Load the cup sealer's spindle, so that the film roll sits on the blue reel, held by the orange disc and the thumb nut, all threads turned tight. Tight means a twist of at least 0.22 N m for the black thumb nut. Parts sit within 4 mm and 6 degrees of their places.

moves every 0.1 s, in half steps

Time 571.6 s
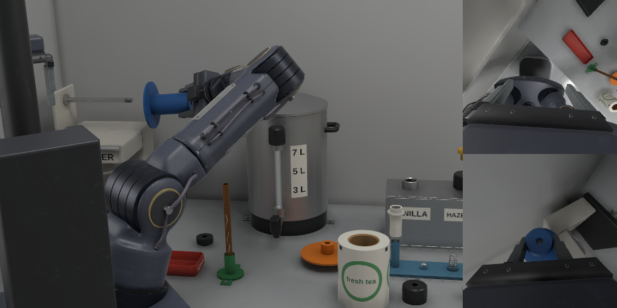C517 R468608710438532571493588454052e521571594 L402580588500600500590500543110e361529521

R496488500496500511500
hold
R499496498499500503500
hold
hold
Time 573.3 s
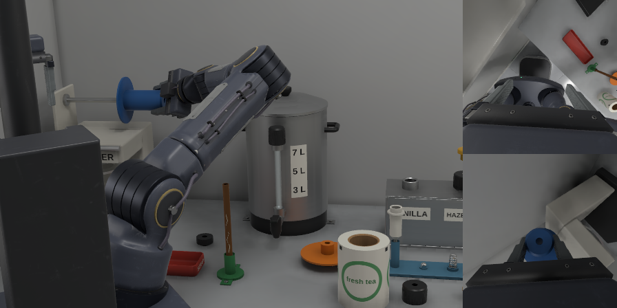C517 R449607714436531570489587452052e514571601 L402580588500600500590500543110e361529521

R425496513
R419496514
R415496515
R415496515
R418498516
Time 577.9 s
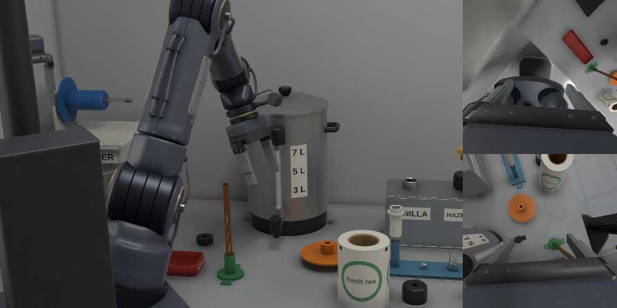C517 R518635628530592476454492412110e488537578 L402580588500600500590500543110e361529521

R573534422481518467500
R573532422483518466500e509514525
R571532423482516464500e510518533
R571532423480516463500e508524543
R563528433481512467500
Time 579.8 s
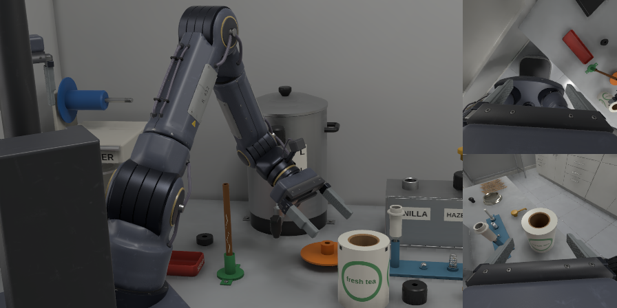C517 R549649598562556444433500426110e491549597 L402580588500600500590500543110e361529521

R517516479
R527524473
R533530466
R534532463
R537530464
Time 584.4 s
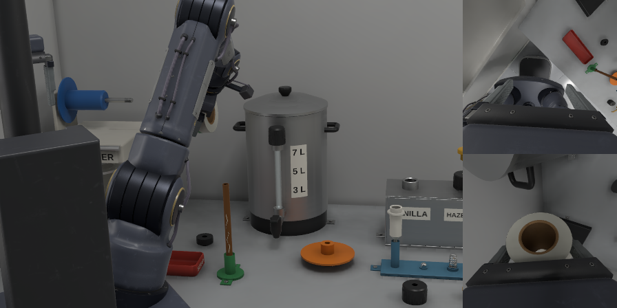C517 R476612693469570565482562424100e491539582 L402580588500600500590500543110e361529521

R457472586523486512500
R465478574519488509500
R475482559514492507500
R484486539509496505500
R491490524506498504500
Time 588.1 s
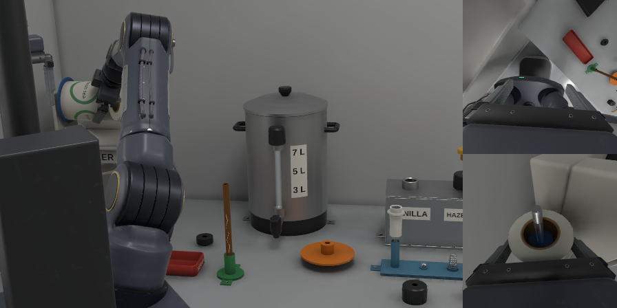C517 R415608723459559570484571431110e461553609 L402580588500600500590500543110e361529521

R516482476501498497500
R531470460502498495500
R549462446503498492500
R566460436503496488500
R578466429504496483500
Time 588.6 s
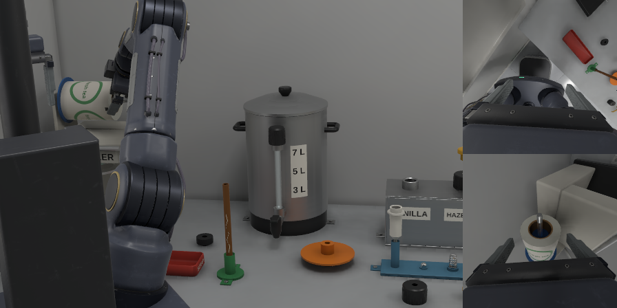C517 R428599710462560570491574433110e469543598 L402580588500600500590500543110e361529521

R584478428501496482500
R586488428500496480500
R589498429498496481500
R588506427498496481500
R588516427496498480500
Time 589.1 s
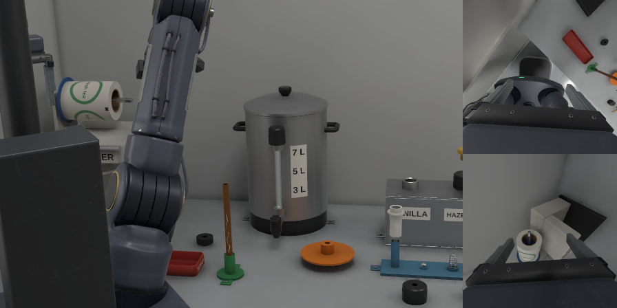C517 R452598691471566570507574433110e481535578 L402580588500600500590500543110e361529521

R587522429494498481500
R588528431492498482500
R586532432492498482500
R585538430491500480500
R582542434489500481500
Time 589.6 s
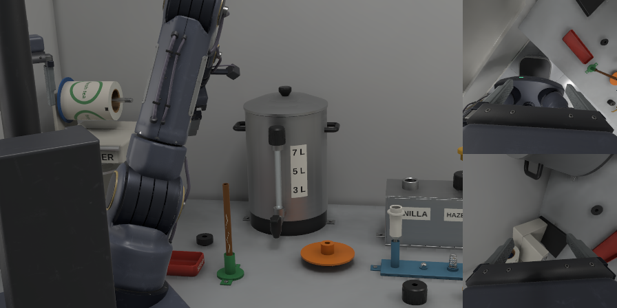C517 R475607672482575564520567428110e487532564 L402580588500600500590500543110e361529521

R583548435489500481500
R583550435488498481500
R580552437488498483500
R578556440488500481500
R578558440486500482500
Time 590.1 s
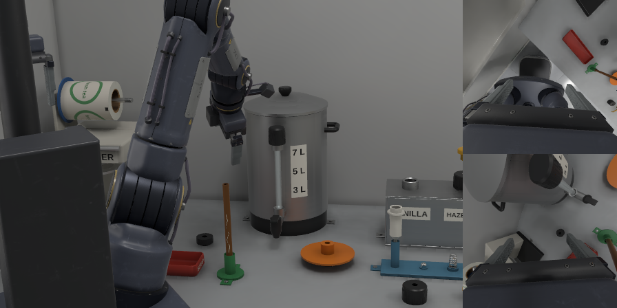C517 R498622656495583555531554422110e488532558 L402580588500600500590500543110e361529521

R577558442484498483500
R580562443483496481500
R578564444483496481500
R581568445482496479500
R580568448480496480500
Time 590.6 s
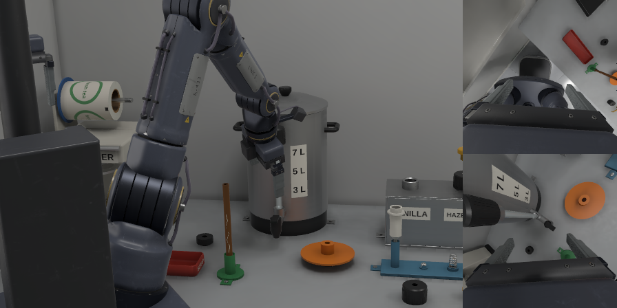C517 R520640641509591541542534416110e488533565 L402580588500600500590500543110e361529521

R581568452480496480500
R579568455480494480500
R576566458478492479500
R567558464479490481500
R556546473480492485500
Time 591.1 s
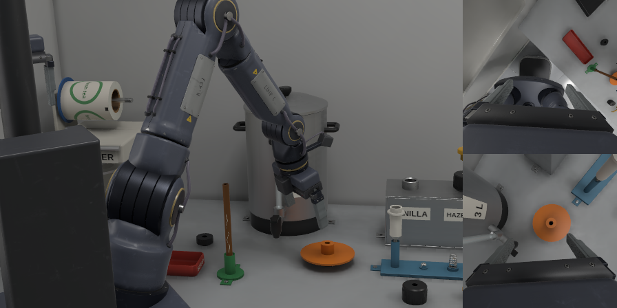C517 R540658631523594524552509415110e491540582 L402580588500600500590500543110e361529521

R543536479484494489500
R528522488491494493500
R516512491495496493500
R507504495
hold
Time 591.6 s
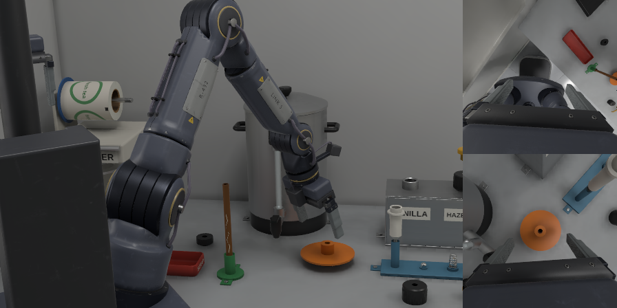C517 R546663628527595518555500417110e493545590 L402580588500600500590500543110e361529521

hold
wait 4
R502506499500500500460
R504516500500500500460
R508534503500500500460
R511546506
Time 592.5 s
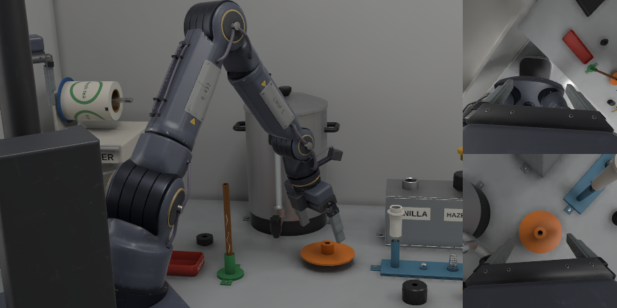C517 R547667629527595518555500417109e495547592 L402580588500600500590500543110e361529521

R513546505
R513538505500500500460
R508526503500500500472
R503516501
hold
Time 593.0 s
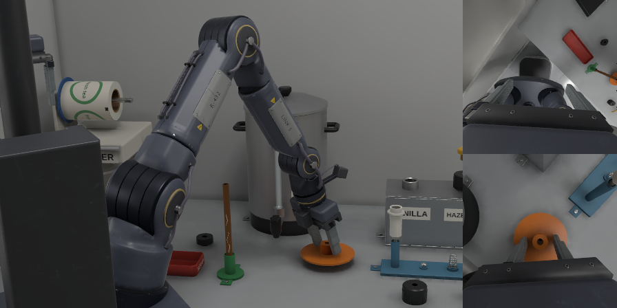C517 R550677631527595518555500417052e501555597 L402580588500600500590500543110e361529521

hold
hold
R499498498
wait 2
R501496497500500500465
hold
R499496498
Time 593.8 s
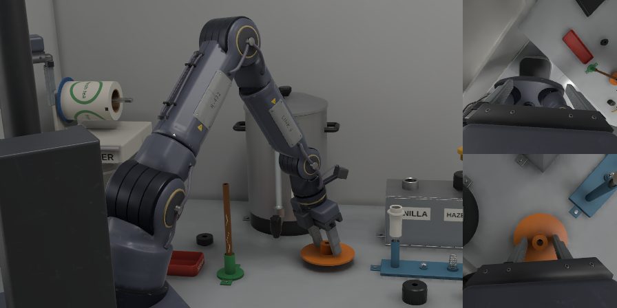C517 R550677631527595518555500417052e501555597 L402580588500600500590500543110e361529521

R499496498
R499494498
R499492498
R497484497
R494472496502500504500
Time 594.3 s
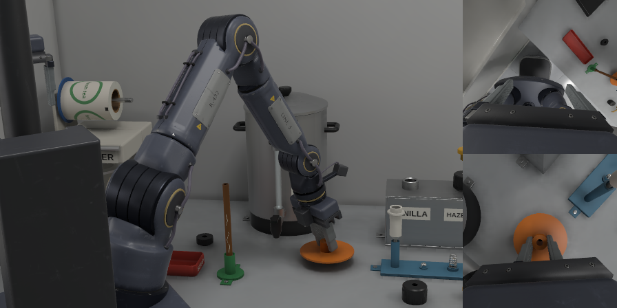C517 R550675631526595518555500417028e500554597 L402580588500600500590500543110e361529521

R487450495502498510500
R477432493501498517500
R460418493502498525500
R445414498504498533500
R431412506503496538500
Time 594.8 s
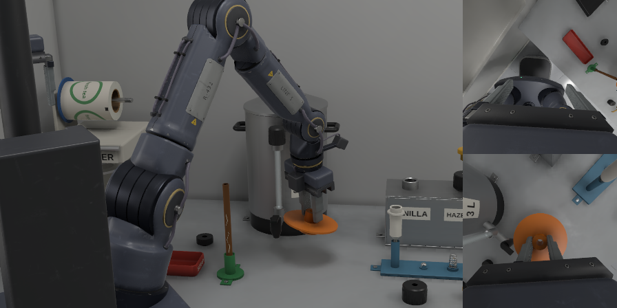C517 R540655630504598520555515418028e497543583 L402580588500600500590500543110e361529521

R424420516504498540500
R416428523504500540500
R411434532506500539500
R413442540506500534500
R410446548506500534500
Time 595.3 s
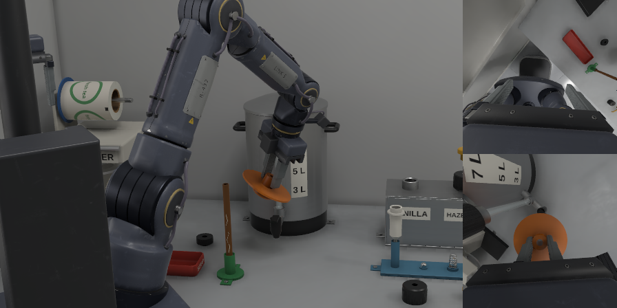C517 R517637639471592525547536419028e493538575 L402580588500600500590500543110e361529521

R409452552505502533500
R415456555505502531500
R414460559506502530500
R416464563507502527500
R418466566507504527500
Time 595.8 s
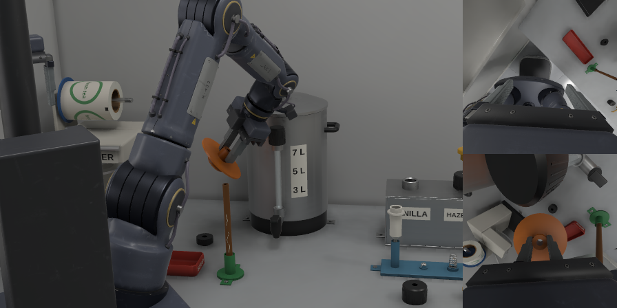C517 R493627656447579530533552421028e493539578 L402580588500600500590500543110e361529521

R423468568507504527500
R424468572509502526500
R423470575510502524500
R426472576510502524500
R430472579511502526500e509530542
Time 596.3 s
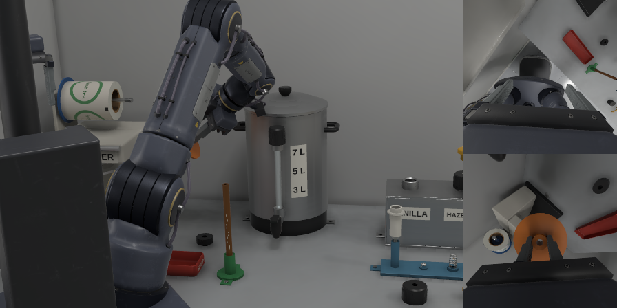C517 R472619677430562537518564425028e493544588 L402580588500600500590500543110e361529521

R432472580514502527500
R437470582516502526500
R436468584516502526500
R441470585516502528500
R449470579516500528500
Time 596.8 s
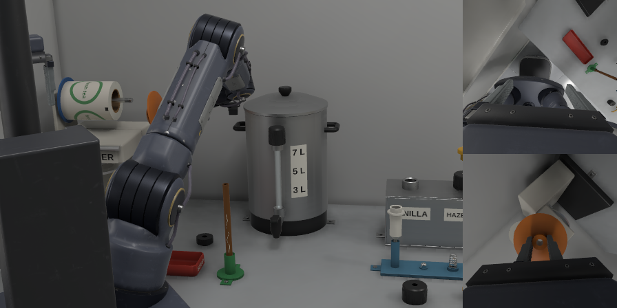C517 R455611700418537544499575434028e494555602 L402580588500600500590500543110e361529521

R457472571515500524500
R467476556513500520500
R474480542512500517500
R485486526508502509500
R491490515507502506500
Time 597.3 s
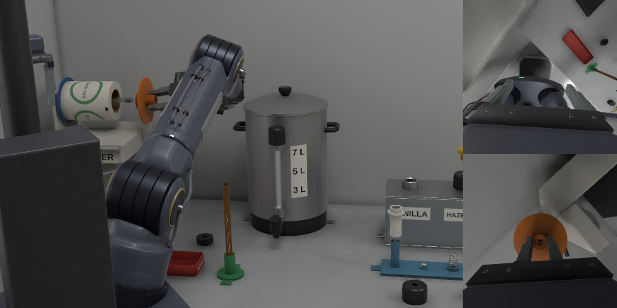C517 R448607713414520547487580442028e494566612 L402580588500600500590500543110e361529521

R495492504503500503500
hold
hold
hold
R489500500
R481500502
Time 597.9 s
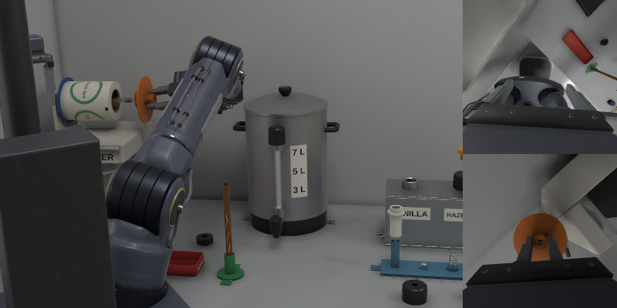C517 R447606714414519547487581442028e493567613 L402580588500600500590500543110e361529521

R475498502
R472498501
R467498504
R459496507
R455496507
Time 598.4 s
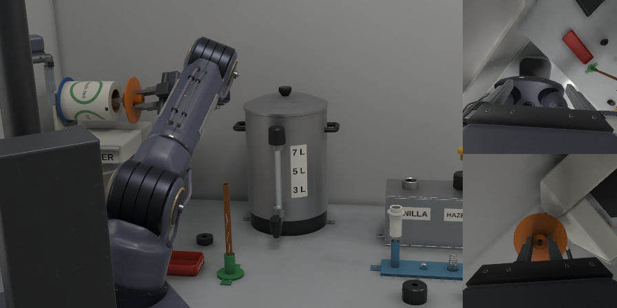C517 R439607716413519546487581442028e490568615 L402580588500600500590500543110e361529521

R457496506
R459498507
R466498506
R473496503
R483496501
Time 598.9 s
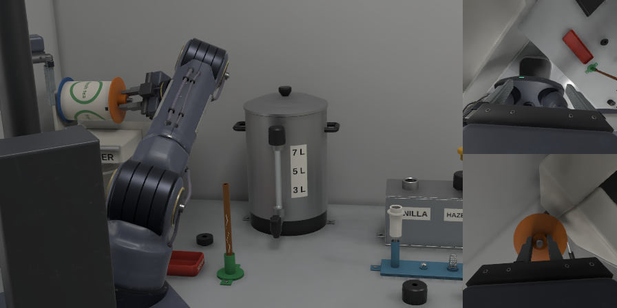C517 R429607718414519546487581442028e486569617 L402580588500600500590500543110e361529521

R491496500501500502500
hold
hold
R497496497501500502534
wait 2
R498496496
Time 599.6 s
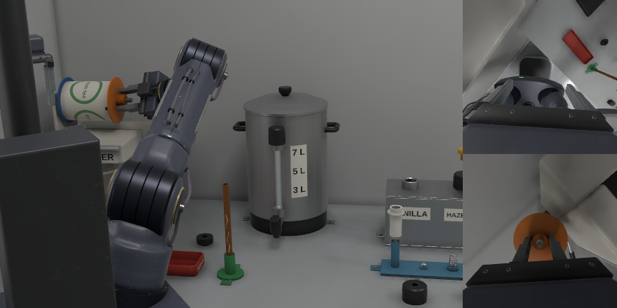C517 R428607718413519546487581442045e485569617 L402580588500600500590500543110e361529521

R503496497
R507496495
R513498490499500498500
R523500483500500496500
R540510472497500488500
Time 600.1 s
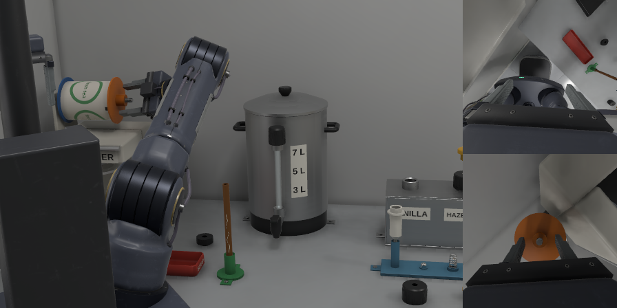C517 R431607717414520547488581442062e487567616 L402580588500600500590500543110e361529521

R557526460492500477500
R565544450491500465500
R565558443490500456500
R561568441489498450500
R554570439489494450500
